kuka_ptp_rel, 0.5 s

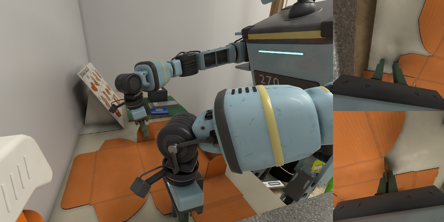R joints 102 5 -85 37 88 -96 32, 608 -116 40, -23 1 -97, -1 -100 0, 3. L joints 113 29 -112 69 98 -70 39, 601 235 12, 0 1 -100, 0 -100 -1, 23. Torso joints 441. Base. Camera 704 481 377, -27 -89 -38, -95 30 -1

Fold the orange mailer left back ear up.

R: PTP_REL {A1 0.02, A2 0.01, A3 -0.01, A4 0.16, A5 0.00, A6 -0.02, A7 0.15}
R: GRIP(0.0)
L: PTP_REL {A1 1.19, A2 -0.14, A3 0.82, A4 0.89, A5 0.17, A6 -1.53, A7 0.91}
L: GRIP(23.7)
